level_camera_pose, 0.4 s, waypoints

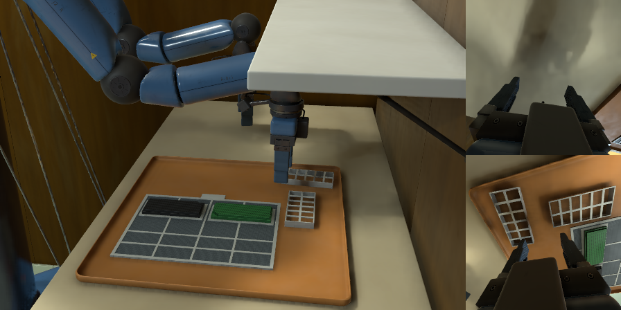R 105 492 1009, -1 100 -1, -20 -1 -98, 67. L 32 487 1329, 0 100 0, 7 0 -100, 94. Base. Camera 546, 0 42 91, 100 0 0
R526623502499600499480499402067 L508622582500600500507500400094 B500500500

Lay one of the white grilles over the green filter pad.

R539624513500600500479499402067
